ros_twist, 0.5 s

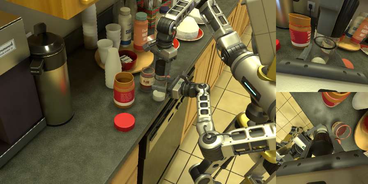R 349 -287 163, 0 0 -100, 43 -91 0, 55. L 355 -294 84, 70 -70 -18, -71 -71 0, 61. Camera 772 701 934, -24 -73 -64, -96 28 3

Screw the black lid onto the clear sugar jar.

right_twist: {linear: {x: 0.001, y: -0.001, z: -0.042}, angular: {x: 0.00, y: 0.01, z: -0.01}}
right_gripper: {position: 0.045}
left_twist: {linear: {x: 0.000, y: 0.000, z: 0.000}, angular: {x: 0.00, y: 0.00, z: 0.00}}
left_gripper: {position: 0.051}
